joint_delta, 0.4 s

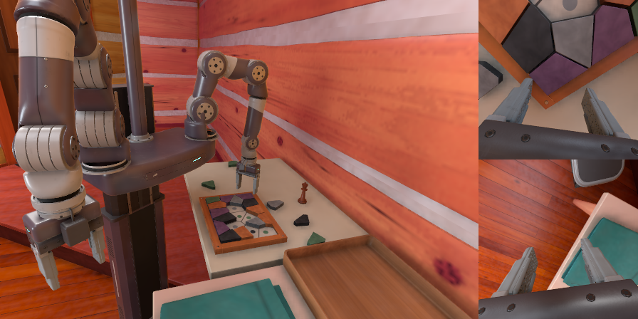R joints 38 17 12 122 0 29 -37, 307 -382 251, -1 0 -100, 1 100 0, 65. L joints 56 13 71 101 -4 -6 44, 177 357 59, 0 0 -100, -99 -11 0, 74. Torso joints 885. Base. Camera 731 -504 614, -53 76 -38, 80 59 5

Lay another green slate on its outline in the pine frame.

R500500500500499499501500 L679485518515528482448500 B500500500
